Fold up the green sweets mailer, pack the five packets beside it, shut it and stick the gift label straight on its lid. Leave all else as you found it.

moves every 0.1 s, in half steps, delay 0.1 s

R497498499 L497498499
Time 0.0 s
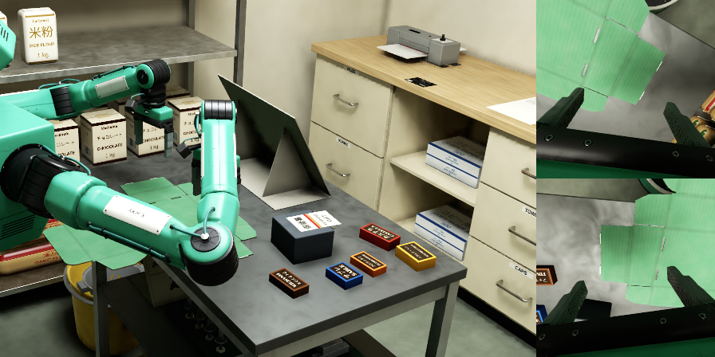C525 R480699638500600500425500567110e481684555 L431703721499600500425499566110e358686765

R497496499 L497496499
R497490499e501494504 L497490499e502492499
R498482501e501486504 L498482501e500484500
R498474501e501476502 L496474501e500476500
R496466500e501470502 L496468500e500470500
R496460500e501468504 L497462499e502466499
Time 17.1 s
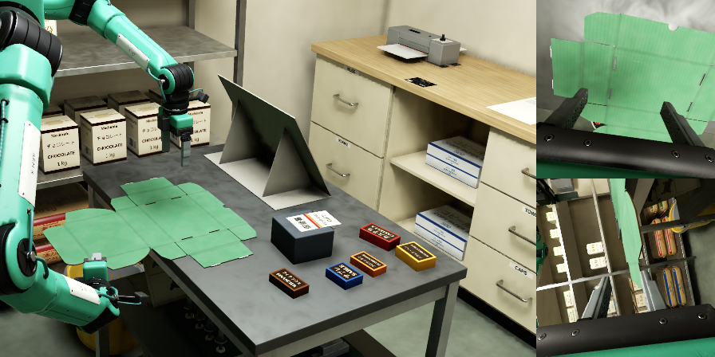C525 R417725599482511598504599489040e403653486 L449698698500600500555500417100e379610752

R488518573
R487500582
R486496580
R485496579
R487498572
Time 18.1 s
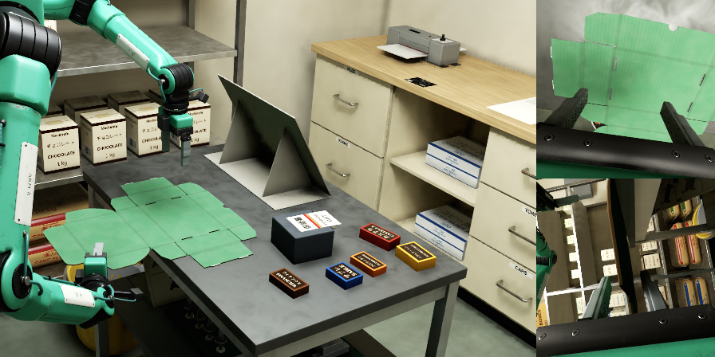C525 R413732627486500599500600500040e397672505 L449698698500600500555500417100e379610752

R497498499500500500460
hold
hold
hold
hold
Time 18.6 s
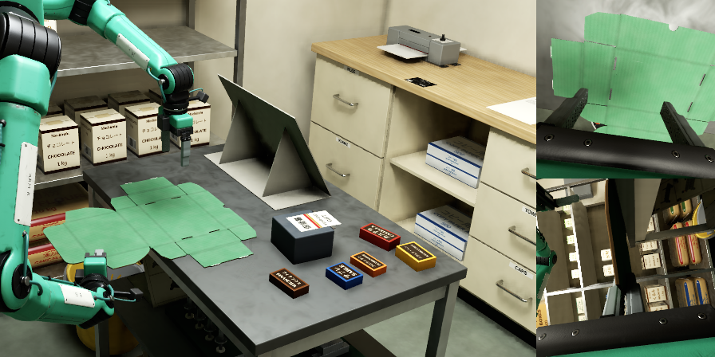C525 R413732626486500599500600500003e397672505 L449698698500600500555500417100e379610752

hold
L500540483
L502582467
L503606458
L505600464
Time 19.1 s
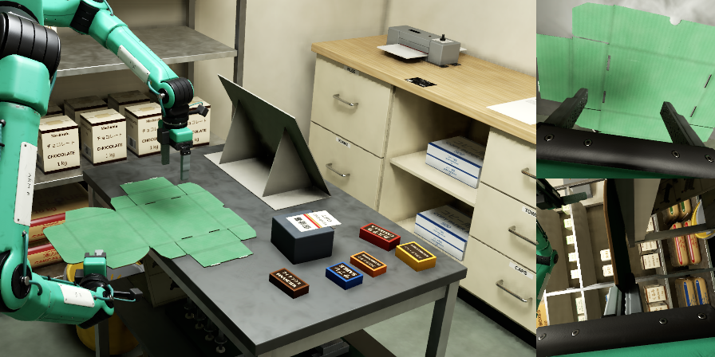C525 R413732626486500599500600500002e397672505 L449709694500600500555500417100e381615749

L501594476
L498582490
L497560499e507530480
L498538501
L499524498
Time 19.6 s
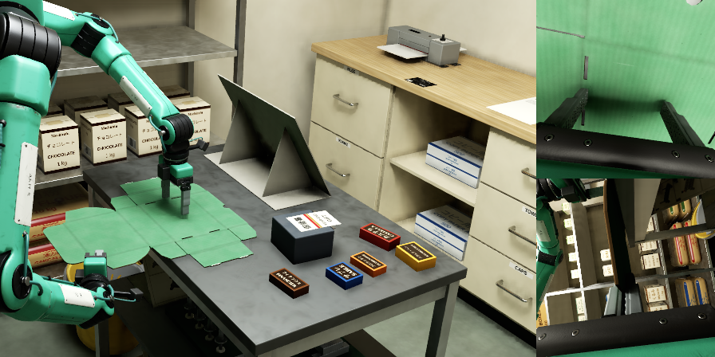C525 R413732626486500599500600500002e397672505 L450730690500600500555500417100e385629740

L497522499
L497520499
L496526501
L496528501
hold
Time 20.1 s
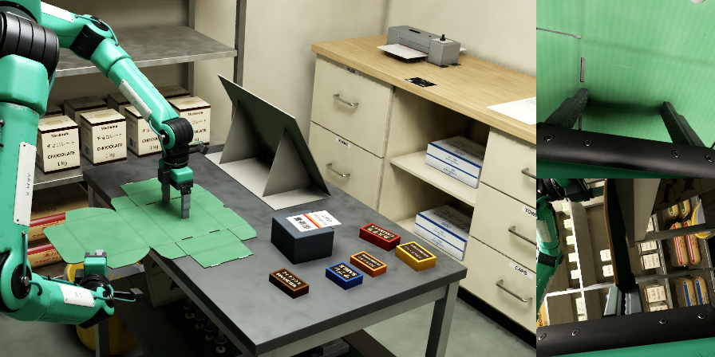C525 R413732626486501599499600499002e397672505 L450732690500600500555500417100e386630739

hold
R500514500509500486500
R501530502518500474500
R503540503523500465500
R507542506524500463500
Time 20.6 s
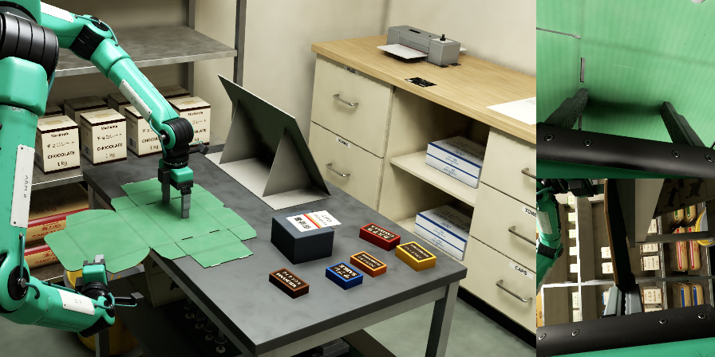C525 R413736626486495599511599507002e395675509 L450732690500600500555500417100e386631739

R510544509525500460500
R513542510526500462500
R516540513524500463500
R517534515521500466500
R510504509
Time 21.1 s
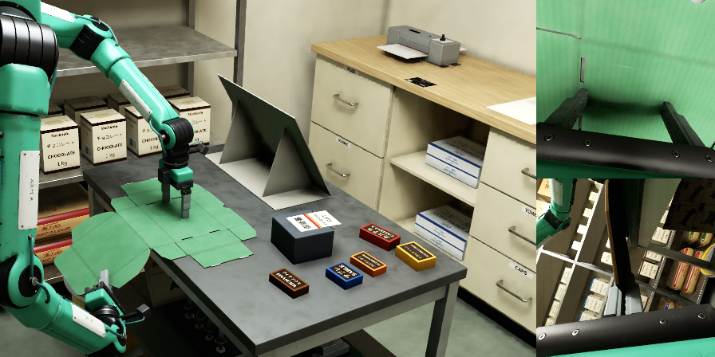C525 R416747628481479596542587527002e395685527 L450732690500600500556500417100e386631739

R501472504498500501500
R496444500489500517500
R496432500484500525500
R499426503483500528500
R504424505484500530500 L496528500498502501500
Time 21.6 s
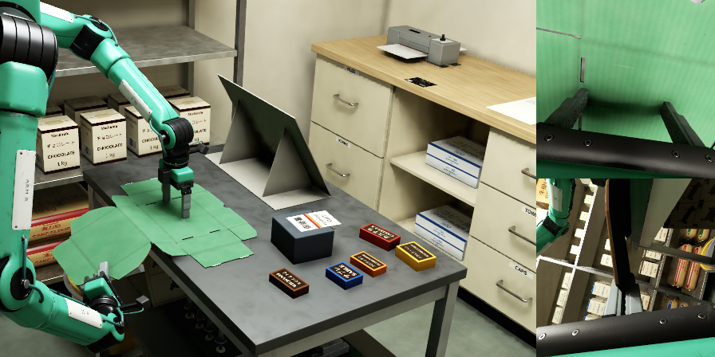C525 R415739628484486598532593519003e394682520 L450732690500600500556500417100e386631739

R508424510486500529500
R513424512486500529500
R519428516485500527500
R524432518487500527500
R528436521487500527500
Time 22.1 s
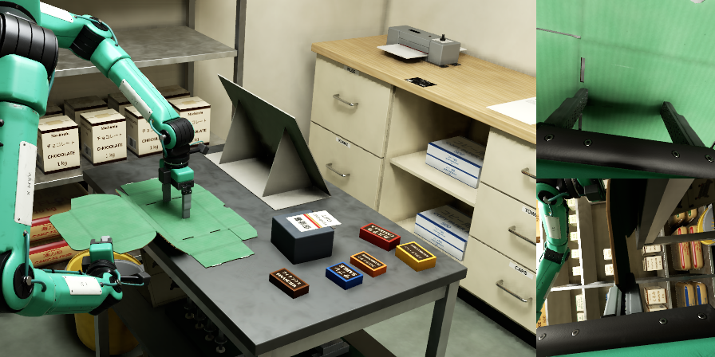C525 R417722629486500599503600500003e399671503 L451732690500600500556500417100e386631739

R531438525485500527500
R537440529484500530500
R540440532483500532500
R543444533483500532500
R543450533483498532500
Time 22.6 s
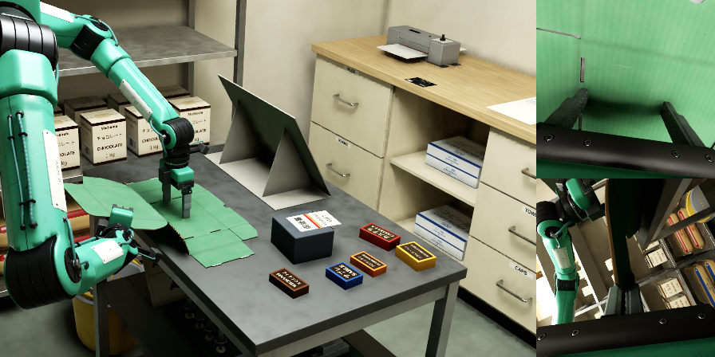C525 R425707634485515598474595482003e421662497 L451732690500600500556500417100e386631739

R543456535481498533500
R546460536481498535500
R547466538483498532500
R546472536483498532500
R545478534484498530500
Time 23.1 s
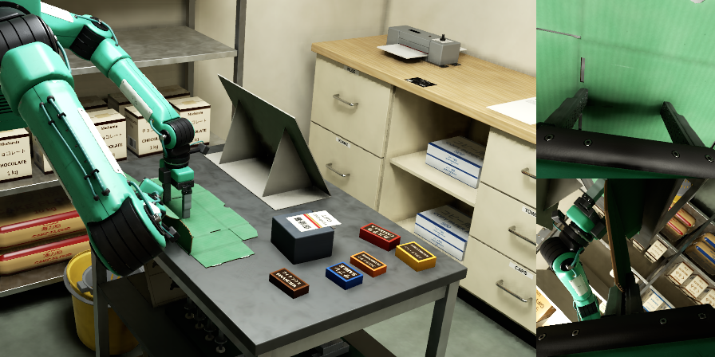C525 R436697641479528594447577465002e452648504 L451732690500600500556500417100e386631739

R543484535485498527500
R543490533485498527500
R540494532485500527500
R539496530485500527500
R536500527486500525500
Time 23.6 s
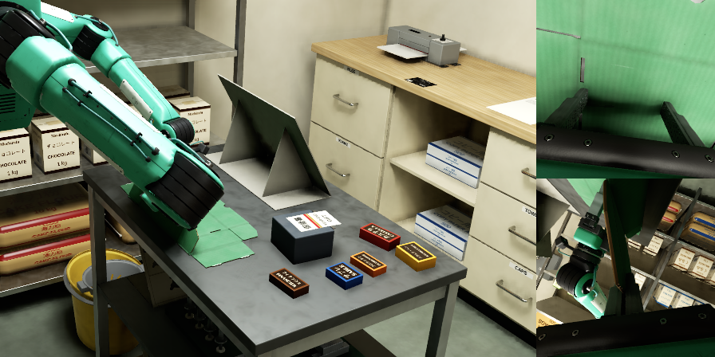C525 R446693648470536588430554454002e474632517 L451732690500600500556500417100e386631739

R533506524490500519500
R525508520492500514500
R518508514494500511500
R515508511495500508500
R509508507498500505500
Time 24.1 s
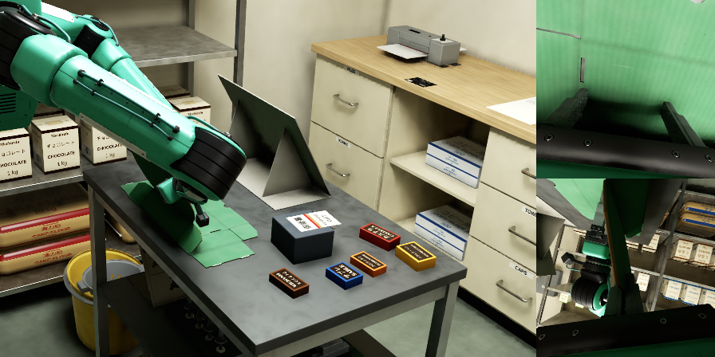C525 R452693652464539585423539449002e482624527 L451732690500600500556500417100e386631739

hold
hold
hold
hold
hold
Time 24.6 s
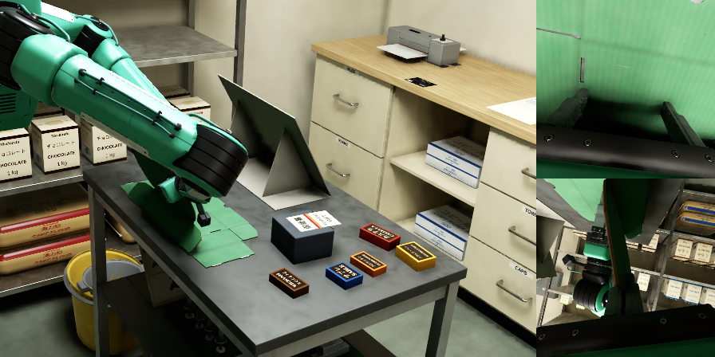C525 R453694652464540584423538449002e483624528 L451732690500600500556500417100e386631739

hold
hold
hold
hold
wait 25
R486500492506500493500
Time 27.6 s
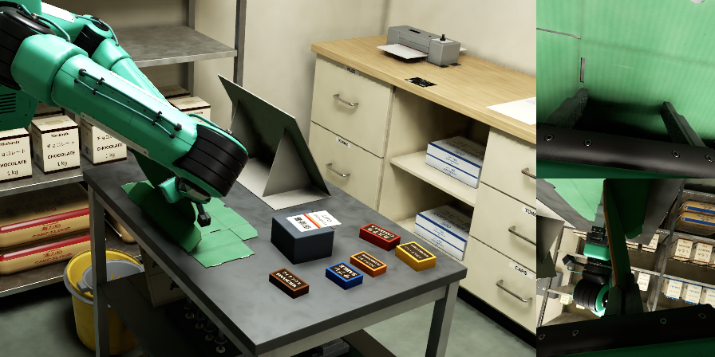C525 R453694652464540584423538449002e483624528 L451732690500600500556500417100e386631739

R469494482511500485500
R458490474514502482500
R455490472514500482500
R455494472512500482500
R455496472513500484500
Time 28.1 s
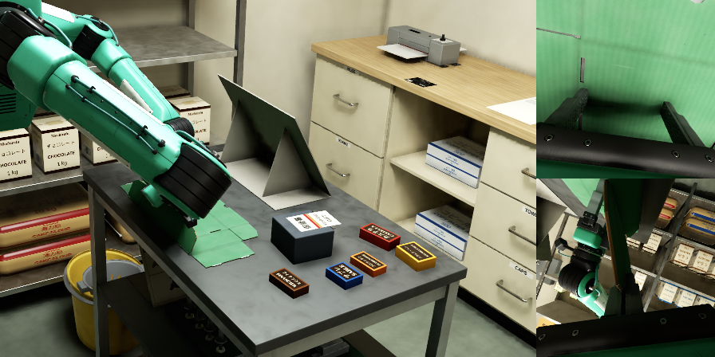C525 R444692647469536588429553453002e476629519 L451732690500600500556500417100e386631739

R453502473513500484500
R456506474512500482500
R456508476512500482500
R462510478513502484500
R473506487511502489500
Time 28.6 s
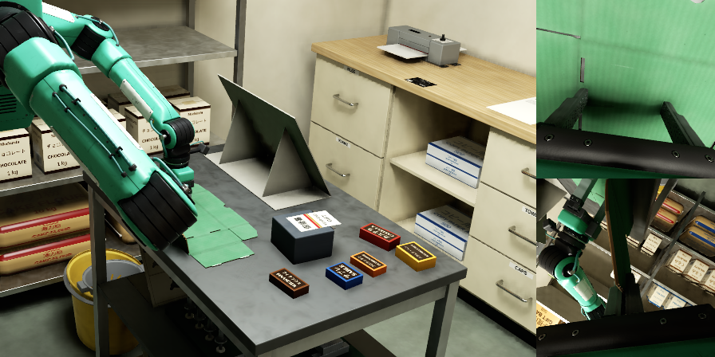C525 R433694639474533591437566458002e464637507 L451732690500600500555500417100e386631739

R489496494506500493500
hold
hold
R497490499504500499528 L492528501500500500500
R496494501
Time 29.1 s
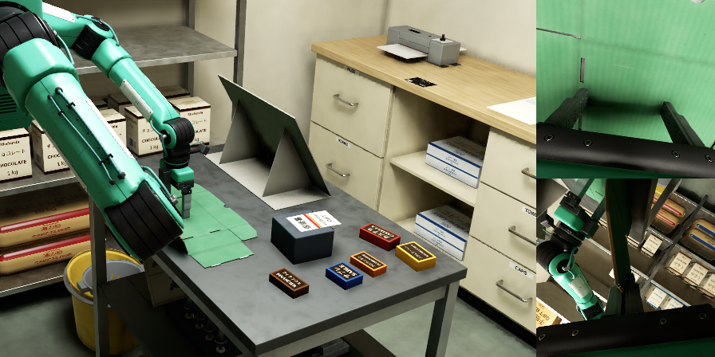C525 R431695638475532591439568460006e459640504 L451732690500600500555500417100e386630739

R500502500
hold
hold
hold
hold
hold
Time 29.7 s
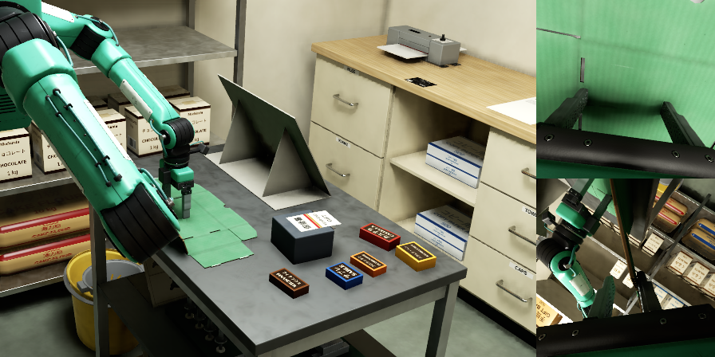C525 R431694638475530592439569461030e458641504 L451732690500600500555500417100e386631739

hold
R499502503
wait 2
R503500497
R521500471
R541500439
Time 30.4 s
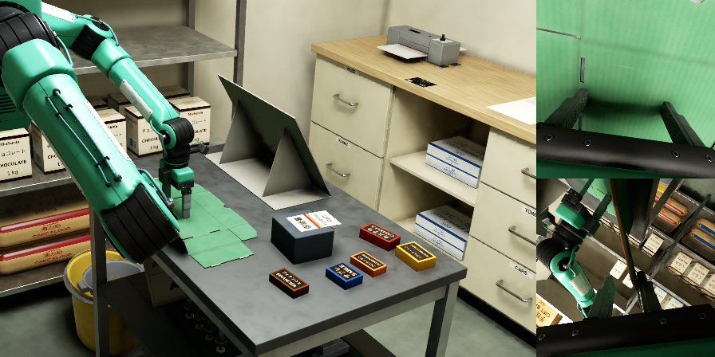C525 R431694638475530592439569461030e458641504 L451732690500600500555500417100e386631739

R551500422
R552498424
R552484435
R552472452499498496500
R549478477492486484500
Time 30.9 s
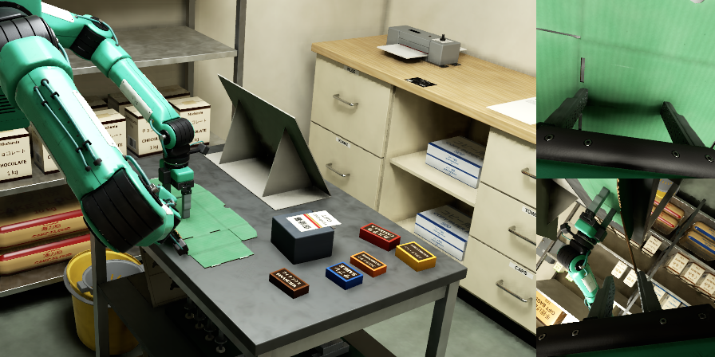C525 R443693620475531592439569461030e453628491 L451732690500600500555500417100e386631739

R545494500484472470500e540466519
R540512515479464461500e543488533
R536524520475462458500
R537528522475460456500
R539528523473456453500
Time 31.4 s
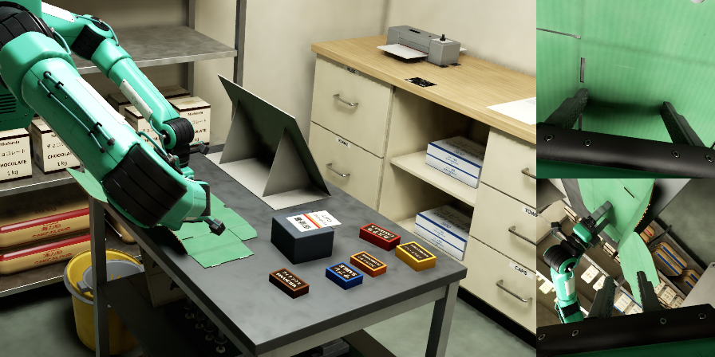C525 R454693619465550579470574440030e462620496 L451732690500600500555500417100e386630739

R541532523472454449500
R542532525471454447500
R544532524471454447500
R544532524471454447500
R533522519479466461500
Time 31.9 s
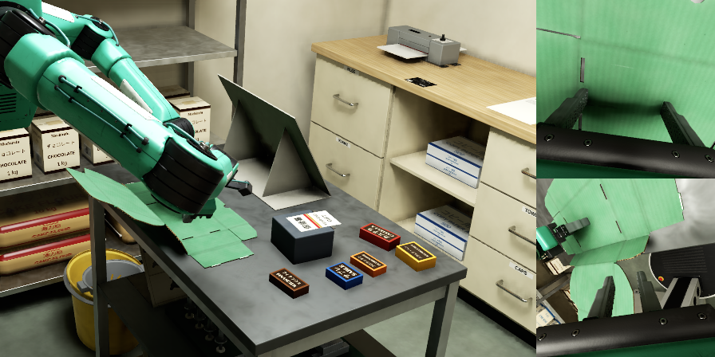C525 R465701624468582548528557423030e475623512 L451732690500600500555500417100e386630739

R515510511488484481500
R503502501
hold
hold
hold
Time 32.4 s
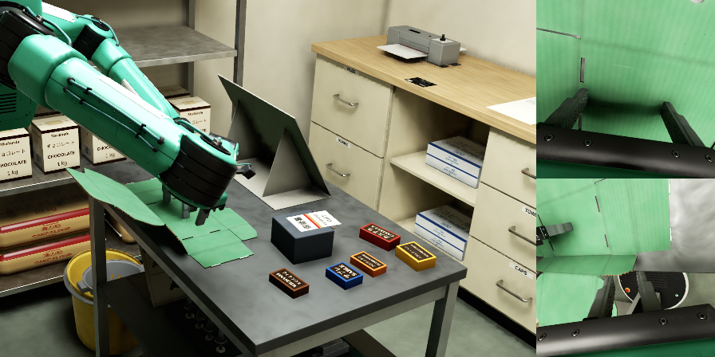C525 R470704627477591535549542424030e479625520 L451732690500600500555500417100e386630739

R458522503500500500469
R421544507
R412560510
R433566515
R455578522
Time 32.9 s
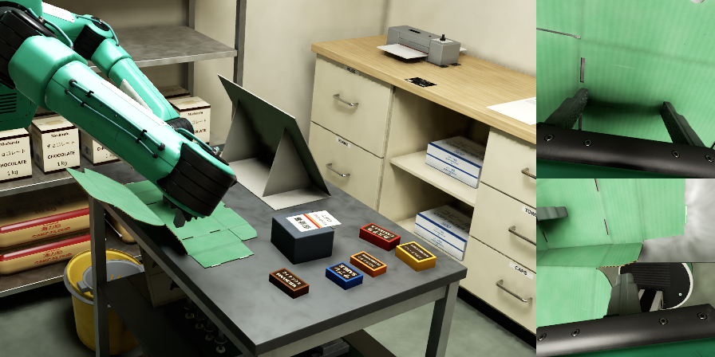C525 R458711628477591535549542424000e477630522 L451732690500600500555500417100e386630739

R475580525e494546539
R505560518
R529534508
R550506508
R556488517
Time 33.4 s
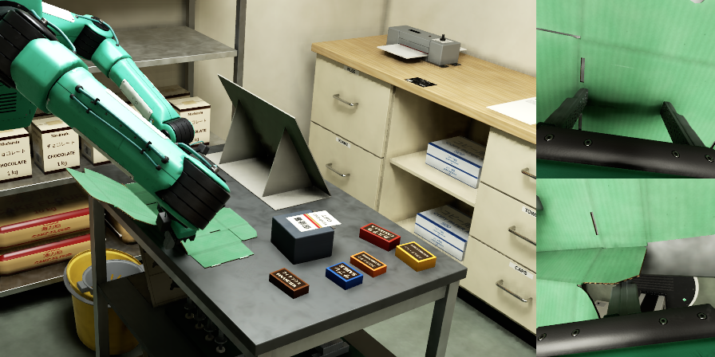C525 R454728632477591535549542424000e476639529 L451732690500600500555500417100e386630739

R548478535
R531476552
R515478567
R503482574
R491492570e511512562
